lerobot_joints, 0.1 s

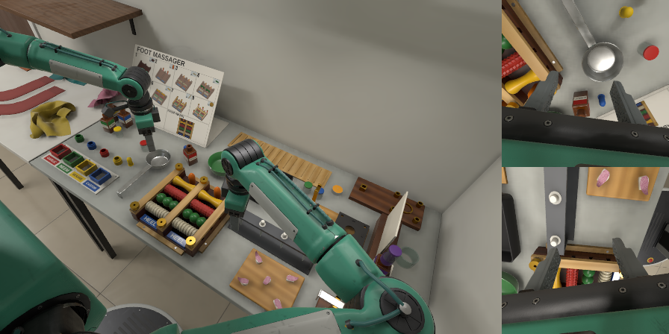R joints 87 45 -86 118 89 -92 143, 496 -169 151, 0 0 -100, -94 -35 0, 70. L joints 109 48 -114 111 98 -76 -156, 548 236 152, 1 0 -100, 57 82 1, 70. Torso joints 600. Base. Camera 149 -403 780, 59 36 -73, 58 -81 6
{"right_j1.pos": 87.2, "right_j2.pos": 44.9, "right_j3.pos": -86.4, "right_j4.pos": 118.4, "right_j5.pos": 88.8, "right_j6.pos": -92.2, "right_j7.pos": 143.1, "right_grip.pos": 64, "left_j1.pos": 109.3, "left_j2.pos": 47.8, "left_j3.pos": -114.3, "left_j4.pos": 110.6, "left_j5.pos": 98.2, "left_j6.pos": -76.4, "left_j7.pos": -155.6, "left_grip.pos": 63, "t1.pos": 600.1, "forward.pos": 0.0, "left.pos": 0.0, "turn_left.pos": 0.0}

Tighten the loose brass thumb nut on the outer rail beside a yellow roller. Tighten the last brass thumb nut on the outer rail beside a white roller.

{"done": true}
